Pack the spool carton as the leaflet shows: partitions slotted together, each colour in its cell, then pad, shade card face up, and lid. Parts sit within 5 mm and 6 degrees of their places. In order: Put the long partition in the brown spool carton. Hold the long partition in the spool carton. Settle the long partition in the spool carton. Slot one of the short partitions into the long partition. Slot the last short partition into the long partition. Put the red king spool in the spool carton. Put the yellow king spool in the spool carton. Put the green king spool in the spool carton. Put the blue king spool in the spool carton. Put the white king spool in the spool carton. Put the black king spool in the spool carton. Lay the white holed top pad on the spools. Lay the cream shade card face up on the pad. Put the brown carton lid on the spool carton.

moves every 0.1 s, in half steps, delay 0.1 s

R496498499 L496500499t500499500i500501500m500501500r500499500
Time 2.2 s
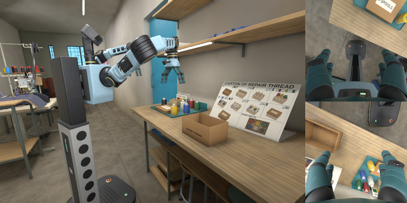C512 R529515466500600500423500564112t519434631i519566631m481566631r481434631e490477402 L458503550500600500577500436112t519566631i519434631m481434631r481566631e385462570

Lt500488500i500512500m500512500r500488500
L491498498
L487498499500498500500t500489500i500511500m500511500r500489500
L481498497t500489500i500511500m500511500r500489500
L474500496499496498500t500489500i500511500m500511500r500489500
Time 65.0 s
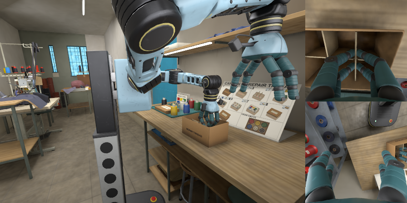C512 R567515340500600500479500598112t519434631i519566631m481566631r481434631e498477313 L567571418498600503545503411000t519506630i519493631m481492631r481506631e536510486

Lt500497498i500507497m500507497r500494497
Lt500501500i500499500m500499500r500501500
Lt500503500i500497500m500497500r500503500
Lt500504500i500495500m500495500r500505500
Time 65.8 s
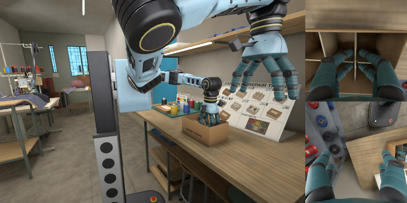C512 R567515340500600500479500598112t519434631i519566631m481566631r481434631e498477313 L567572419498600503545504411016t519516630i519484631m481483631r481516631e536511486

hold
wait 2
L496480501
L497458503t500499500i500501500r500499500
L499426511498496499500t500496498i500506498m500505498r500494498
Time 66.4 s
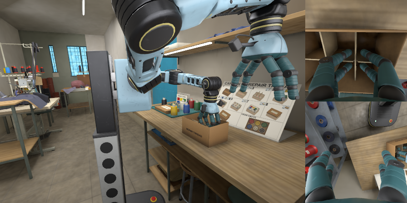C512 R567515340500600500479500598112t519434631i519566631m481566631r481434631e498477313 L567570419498600503545503411018t519517631i519483631m481483631r481517631e536509486

L501410527498492499500t500499500i500501500m500500501r500499500
L506422563499482498500m500501500
L509448597499472498500m500499501
L513474627499464496500
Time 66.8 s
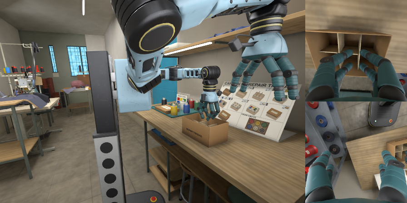C512 R567515340500600500479500598112t519434631i519566631m481566631r481434631e498477313 L568557426500600502552502415015t519516631i519485631m481484631r481515631e536504495

L515490643499458496500
L515496649499458496500
L515498651499456498500
L513498650499456498500
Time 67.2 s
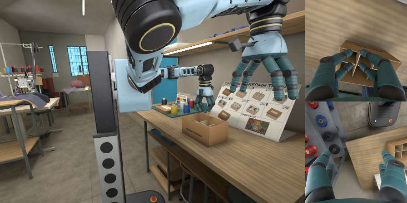C512 R567515340500600500479500598112t519434631i519566631m481566631r481434631e498478313 L571556450502600500570499429016t519516631i519484631m481484631r481516631e532503516

L513500652499456498500
L513500652501456498500
L515500651501458496500
L515498651501458496500
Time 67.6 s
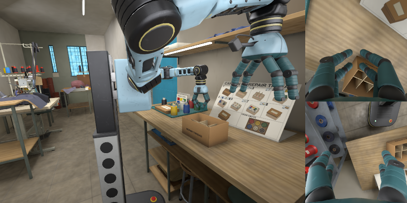C512 R567515340500600500479500598112t519434631i519566631m481566631r481434631e498478313 L574556474504600501586497449016t519516631i519484631m481484631r481516631e523503532

L515498649499458496500
L515498649499456496500
L515498649499456496500
L515498649501456496500
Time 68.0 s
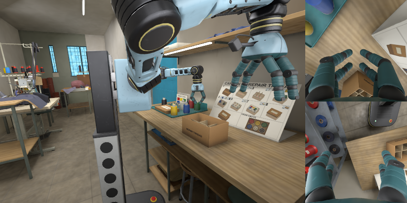C512 R567515340500600500479500598112t519434631i519566631m481566631r481434631e498478313 L577555495506600500595495468016t519516631i519484631m481484631r481516631e515504541

L515498649501458496500
L514498645501458496500
L512500641501460496500
L513500635501460496500
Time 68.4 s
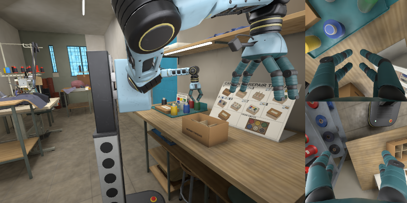C512 R567515340500600500479500598112t519434631i519566631m481566631r481434631e498478313 L580555520508600502599492492016t519516631i519484631m481484631r481516631e506504548

L511502629501462496500
L511502621501464496500
L511504613501468496500
L511504605501470496500
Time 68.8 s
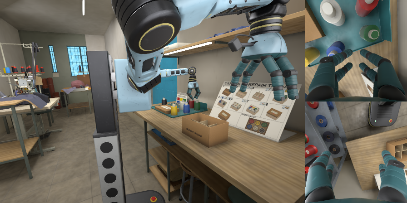C512 R567515340500600500479500598112t519434631i519566631m481566631r481434631e498478313 L583556543509600503598490516016t519516631i519484631m481484631r481516631e502505551

L510506599501472496500
L508506593501472498500
L509506591501474498500
L511506588501474496500
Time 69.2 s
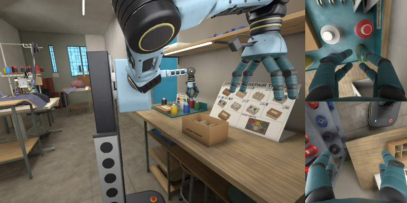C512 R567515340500600500479500598112t519434631i519566631m481566631r481434631e498478313 L585557560510599504594489532016t519516631i519484631m481484631r481516631e503505551

L510506584501476496500
L508506568501480496500
L505504550501484498500
L503502528
